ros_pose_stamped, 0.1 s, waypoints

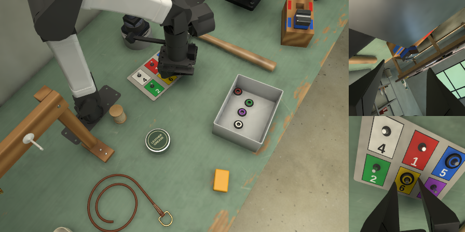R 167 -73 29, -1 1 -100, -43 90 2, 38. L 299 305 144, 76 -7 -65, 54 63 56, 75. Camera 501 -428 701, -30 33 -90, 82 57 -6
right_pose: {position: {x: 0.1670, y: -0.0734, z: 0.0293}, orientation: {x: 0.218, y: -0.976, z: -0.008, w: 0.004}}
right_gripper: {position: 0.0378}
left_pose: {position: {x: 0.2987, y: 0.3053, z: 0.1436}, orientation: {x: 0.404, y: 0.813, z: 0.153, w: 0.391}}
left_gripper: {position: 0.0750}

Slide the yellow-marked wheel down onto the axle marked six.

right_pose: {position: {x: 0.1744, y: -0.0682, z: 0.0577}, orientation: {x: 0.223, y: -0.974, z: -0.027, w: -0.039}}
left_pose: {position: {x: 0.2987, y: 0.3055, z: 0.1438}, orientation: {x: 0.404, y: 0.813, z: 0.153, w: 0.391}}
